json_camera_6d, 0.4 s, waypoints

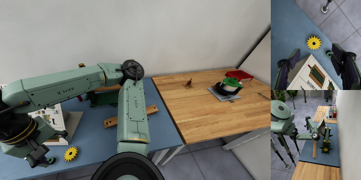R -288 215 344, 0 73 68, -57 56 -60, 72. Base. Camera 514, 0 -73 -68
{"arm": {"position": [-0.288, 0.215, 0.344], "rotation": [0.824, 0.385, -0.415, -0.566, 0.564, -0.601], "gripper": 0.072}, "base": [0.000, 0.000, 0.000]}

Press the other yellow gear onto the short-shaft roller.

{"arm": {"position": [-0.289, 0.238, 0.379], "rotation": [0.824, 0.384, -0.417, -0.567, 0.564, -0.601], "gripper": 0.072}, "base": [0.000, 0.000, 0.000]}
